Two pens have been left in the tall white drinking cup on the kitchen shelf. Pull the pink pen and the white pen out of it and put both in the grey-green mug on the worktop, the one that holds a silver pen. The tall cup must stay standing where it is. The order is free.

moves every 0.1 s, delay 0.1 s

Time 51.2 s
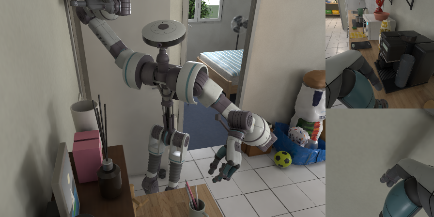C528 R427520525510490401401498490119t521486652i530630654m506630655e381550666 L553672434445582489479499598011t522464653i523419655m509446593e642698533

hold
hold
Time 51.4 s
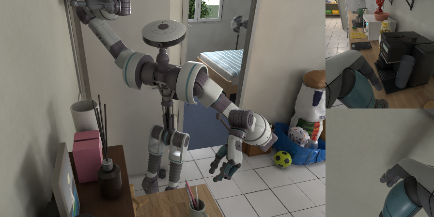C528 R427520525510490401401498490119t521486652i530630654m506630655e381550666 L553671433445582489479499598011t522464653i523419655m509446593e642697532

hold
hold
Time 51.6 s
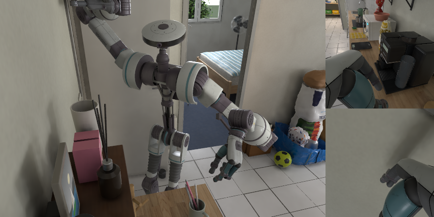C528 R427520525510489401401498490119t521486652i530630654m506630655e381550666 L553671433445582489479499598011t522464653i523419655m509446593e642697532

hold
hold
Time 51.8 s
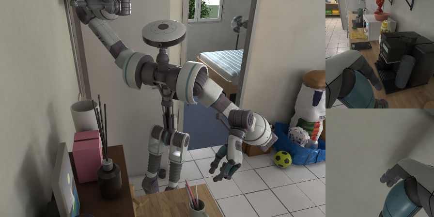C528 R427520525510489401401498490119t521486652i530630654m506630655e381550666 L553671433445582489479499598011t522464653i523419655m509446593e642698532

hold
hold
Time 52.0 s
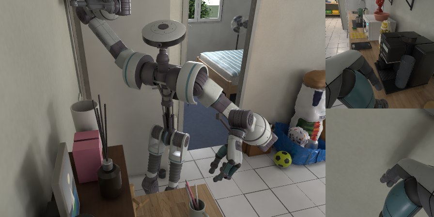C528 R427520525510490401401498490119t521486652i530630654m506630655e381550666 L553671433445582489479499598011t522464653i523419655m509446593e642698532

done
